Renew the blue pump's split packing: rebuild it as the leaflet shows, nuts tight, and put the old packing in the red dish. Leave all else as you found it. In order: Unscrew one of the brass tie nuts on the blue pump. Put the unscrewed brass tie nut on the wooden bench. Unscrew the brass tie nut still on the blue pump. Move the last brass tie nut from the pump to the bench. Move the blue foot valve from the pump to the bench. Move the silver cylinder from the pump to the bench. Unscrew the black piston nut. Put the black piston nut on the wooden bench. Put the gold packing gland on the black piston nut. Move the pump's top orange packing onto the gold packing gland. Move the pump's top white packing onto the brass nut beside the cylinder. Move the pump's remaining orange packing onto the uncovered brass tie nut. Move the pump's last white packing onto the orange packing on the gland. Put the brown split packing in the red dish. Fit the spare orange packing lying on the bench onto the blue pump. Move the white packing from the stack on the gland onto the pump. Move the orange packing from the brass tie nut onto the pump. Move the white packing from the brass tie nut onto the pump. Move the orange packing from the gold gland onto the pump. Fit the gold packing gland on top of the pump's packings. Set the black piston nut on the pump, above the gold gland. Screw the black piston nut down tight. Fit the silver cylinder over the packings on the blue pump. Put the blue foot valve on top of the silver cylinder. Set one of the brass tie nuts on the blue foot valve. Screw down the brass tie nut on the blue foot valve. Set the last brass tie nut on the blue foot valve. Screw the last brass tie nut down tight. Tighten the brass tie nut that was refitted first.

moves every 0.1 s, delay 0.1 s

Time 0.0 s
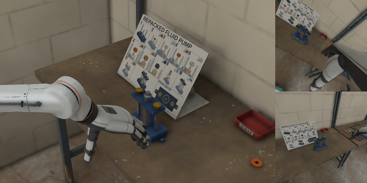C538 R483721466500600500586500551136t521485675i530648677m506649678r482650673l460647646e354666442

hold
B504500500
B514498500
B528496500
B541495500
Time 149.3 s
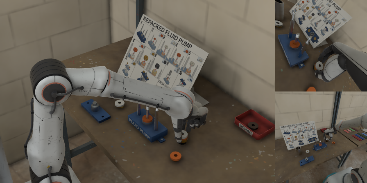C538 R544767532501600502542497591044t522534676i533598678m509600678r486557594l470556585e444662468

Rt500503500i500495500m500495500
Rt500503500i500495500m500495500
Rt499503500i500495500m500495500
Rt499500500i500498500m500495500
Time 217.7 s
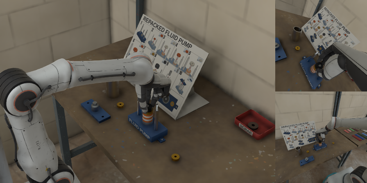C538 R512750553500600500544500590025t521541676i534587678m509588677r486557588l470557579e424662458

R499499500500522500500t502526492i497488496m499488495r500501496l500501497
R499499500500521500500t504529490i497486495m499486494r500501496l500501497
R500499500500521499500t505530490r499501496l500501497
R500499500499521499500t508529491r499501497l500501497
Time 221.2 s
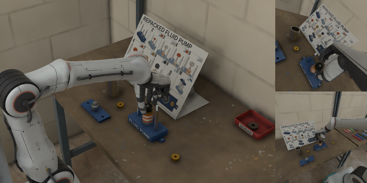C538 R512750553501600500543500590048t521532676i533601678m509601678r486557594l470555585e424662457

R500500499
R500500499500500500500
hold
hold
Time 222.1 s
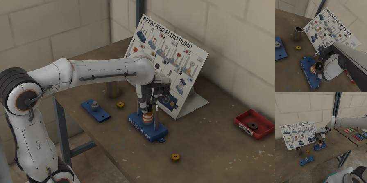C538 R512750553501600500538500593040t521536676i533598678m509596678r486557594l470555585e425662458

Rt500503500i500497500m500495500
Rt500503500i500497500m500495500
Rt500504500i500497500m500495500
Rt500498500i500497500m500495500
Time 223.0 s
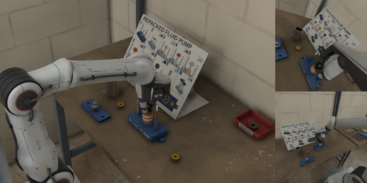C538 R512750553501600500538500593032t521537676i533590678m509589678r486557594l470555585e425662458

Rt501514497i499495498m500494498r500501498l501501498
Rt502525494i498490496m500489496r500500496l501501496
Rt502524493i498489496m500489495r500500496
Rt502520495m500490497r500500496l501501496
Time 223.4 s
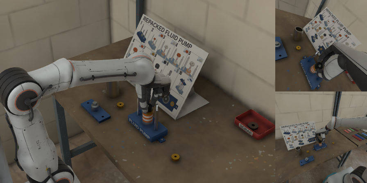C538 R512750553500600500538500593026t522541676i533588678m509587677r486557591l470556582e425662458

R500499499500503500500r500500496l501501496
R499499499500512500500m499490496r500500496
R499499500500519500500r500501496l500501497
R499499500500522500500r499501496l500501497
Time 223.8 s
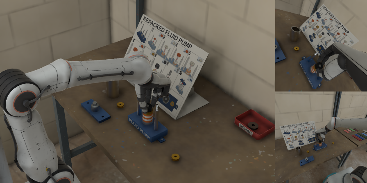C538 R512750553500600500548500587025t519541676i533587678m509587678r486557586l470557577e424662457

R500499499500522500500t507525493i498488497m500488495r499501496l500501497
R500499499500521500500t509528492i498487496m500486494l500501497
R499499500500521500500t511529491i498487496m499485494r500502498l500501498
R499499500500522499500t513529491r500502498
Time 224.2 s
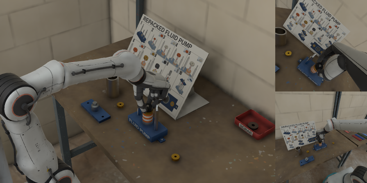C538 R512750553499600500571500570024t514542676i534586678m509587677r486558582l469559574e422662453

R499499500499524499500t516529491m499484493
R500499500499521500500t518529491r499502499l500500499
R500499499500492500500
Rt520529491
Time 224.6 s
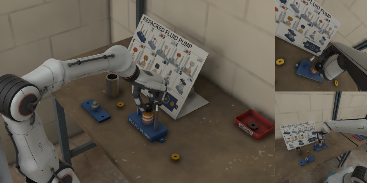C538 R512750553500600500589500545023t511542675i534585677m509588678r486560580l469559572e424662453

R499499500
Rt516529491i497486495
hold
R500500500500500500500
Rt517530490
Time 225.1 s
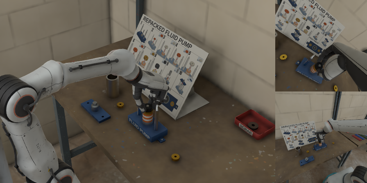C538 R512750552500600500582500557024t516542676i534587678m509587678r485561580l469559572e422662452

hold
hold
Rt511520495i498491497m499490496
R498499501t503505499i499498499m500498499
R498499502500502501500t500499500i500501500m500501500
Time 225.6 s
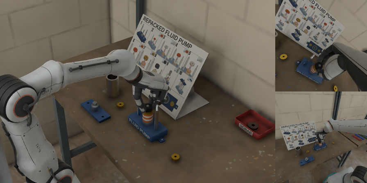C538 R512750552500600500581499558025t517541676i534587678m509587678r485561580l469559572e422662452

Rt501499500i500501500m500501500
Rt502498500i500502500m500501500
Rt502499500i500503500m500502500
Rt502495500i500508500m500508499r501499502l500499502
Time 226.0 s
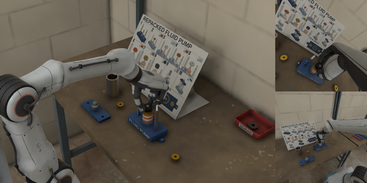C538 R512750553500600501582500557031t517538676i534589678m509590678r485561580l469559572e423662452

Rt504488500i500513500m500516499r501500505l501496504
Rt504485500i500516500m500518500r501498505l500499506
Ri500513500r500497509l500499504
Rt501496500l501499507
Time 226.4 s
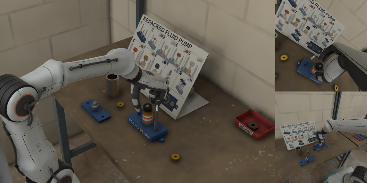C538 R512750553500600500582500557061t521524676i534606678m509608678r487559585l468557577e423662453

Rr499499507
Rr499500503l501499504
R500500499r500500502l501500502
hold
hold
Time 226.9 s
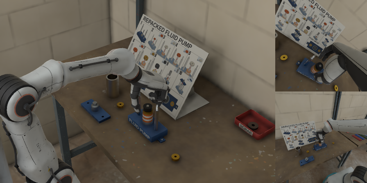C538 R512750553500600500582500557066t521522676i534610678m509610678r486557593l470555584e423662453

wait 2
R500496499
R500485499
R500473500
R498463501
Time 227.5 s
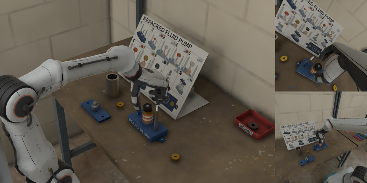C538 R512746553500600501582500557066t521522676i534610678m509610678r486557594l470555584e422663452

R495460507
R486470520500500500500
R477484532
R473495538
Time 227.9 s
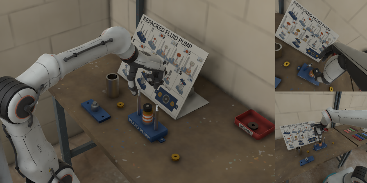C538 R507731559500600501582499557066t521522676i534610678m509610678r486557594l470555584e423663451

R473500539
R472503540
R472504540
R472506539
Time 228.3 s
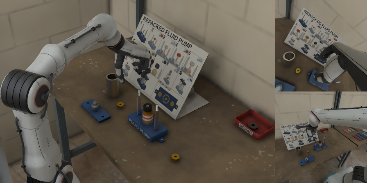C538 R497731575501600500583500556066t521522676i534610678m509610678r486557594l470555584e430661458

R472506538
R472507539
R473508538
R476511534
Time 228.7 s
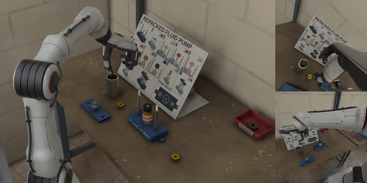C538 R483735595500600500582500557066t521522676i534610678m509610678r486557594l470555584e435661470

R480514528
R486519519
R492519510
R497515504
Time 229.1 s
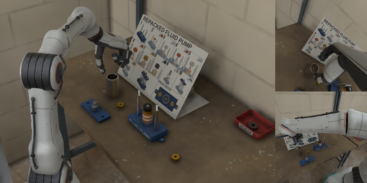C538 R476742607500600500582500557066t521522676i534610678m509610678r486557594l470555584e436663482

R500509500
R501504499
hold
hold
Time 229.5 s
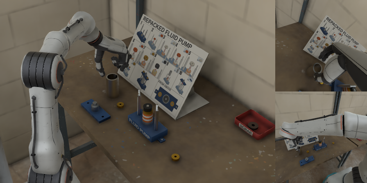C538 R475746608500600500582500557066t521522676i534610678m509610678r486557594l470555584e436663483

R500499498
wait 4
R501510498
R502520497
R502522497
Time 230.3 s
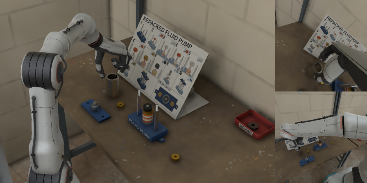C538 R476749607500600500582500557066t521522676i534610678m509610678r486557594l470555584e436663483

R501516498
R500509499
hold
hold
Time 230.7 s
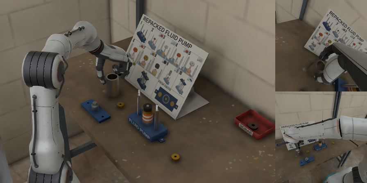C538 R476755607500600500582500557066t521522676i534610678m509610678r486557594l470555584e436663485

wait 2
Rt500503500i500498500m500498500
Rt500505500i500496500m500495500
Ri500496500
Rt500504500i500496500m500495500
Rt500503500i500496500m500495500
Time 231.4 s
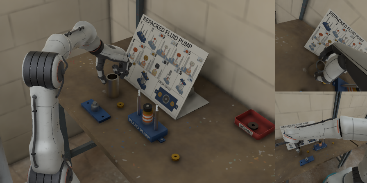C538 R476755607500600500582500557060t521526676i534607678m509606678r486557594l470555584e436663485

Rt500503500i500496500m500495500
Rt500498500i500496500m500495500
Ri500496500m500495500
Ri500496500m500495500
